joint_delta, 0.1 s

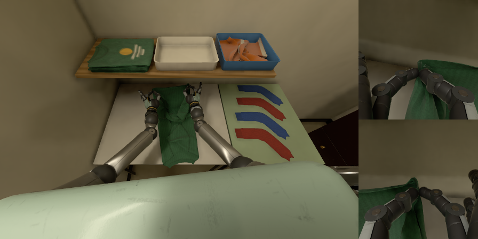R joints 13 9 -31 74 25 -1 106, 736 -147 979, 100 4 -6, 4 -100 2, 0, tips 0 -9 145, 23 78 145, 0 8 148, -23 77 145. L joints 19 11 -48 71 39 -9 119, 726 106 969, 100 -1 -10, 0 -100 7, 0, tips 0 10 143, 23 -84 143, 0 -6 146, -23 -86 142. Torso joints 884. Base. Head -6 59. Camera 123 -8 1595, 51 -6 -86, -11 -99 0

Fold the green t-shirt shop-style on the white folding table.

R500510494527504476499500t500532479i500500500m500453460r500500500 L503512492528504476496500t500470481i500495496m500544463r500499500 T486 B500500500
